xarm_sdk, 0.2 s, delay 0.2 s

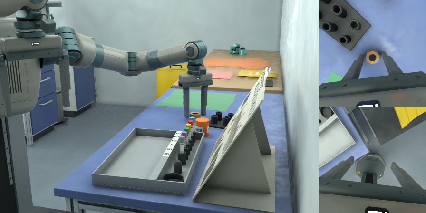R 441 25 229, 0 0 -100, 0 -100 0, 128. L 207 727 24, 0 1 -100, -24 -97 -1, 63. Base. Camera 1331 -247 472, -79 56 -27, 58 81 -1
right.set_servo_cartesian([441.4, 25.0, 229.5, 179.9, 0.1, 0.0])
right.set_gripper_position(850)
left.set_servo_cartesian([207.2, 727.0, 23.6, -179.7, 0.1, -13.8])
left.set_gripper_position(419)
base.move(0.0, 0.0, 0.0)

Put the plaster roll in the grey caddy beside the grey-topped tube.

right.set_servo_cartesian([441.5, 25.0, 229.4, 179.9, 0.1, 0.0])
left.set_servo_cartesian([207.7, 726.9, 28.2, -179.7, 0.1, -13.8])
left.set_gripper_position(264)
